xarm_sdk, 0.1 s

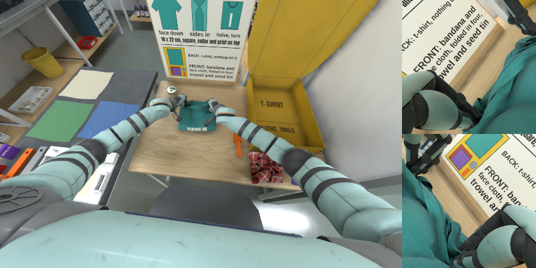R 589 21 809, 34 14 -93, 86 35 37, 0, tips 12 31 106, 14 44 106, 3 44 106. L 603 158 808, 34 -14 -93, -86 35 -37, 0, tips 9 -37 105, 18 -35 103, 2 -45 108. Base. Head 7 55. Camera 109 9 1388, 49 7 -87, 12 -99 -1
right.set_servo_cartesian([588.6, 21.4, 809.0, 158.4, -0.1, 112.0])
right.set_gripper_position(1)
right.move_thumb(11.5, 31.2, 106.2)
right.move_index(13.9, 43.9, 105.7)
right.move_middle(3.3, 43.8, 106.2)
left.set_servo_cartesian([602.7, 157.6, 807.8, -158.3, -0.3, -112.2])
left.set_gripper_position(0)
left.move_thumb(9.4, -37.1, 105.0)
left.move_index(18.2, -34.7, 102.8)
left.move_middle(1.7, -44.9, 107.5)
base.move(0.0, 0.0, 0.0)
head.move(6.7, 55.4)

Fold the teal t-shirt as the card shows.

right.set_servo_cartesian([589.2, 21.4, 809.5, 158.3, 0.0, 112.0])
right.set_gripper_position(0)
right.move_thumb(14.0, 53.6, 98.4)
right.move_index(16.1, 31.2, 101.1)
right.move_middle(4.0, 37.3, 102.9)
left.set_servo_cartesian([603.0, 157.7, 808.8, -158.2, -0.3, -112.3])
left.set_gripper_position(6)
left.move_thumb(14.4, -55.9, 97.8)
left.move_index(16.4, -29.5, 99.8)
left.move_middle(4.1, -35.1, 102.3)
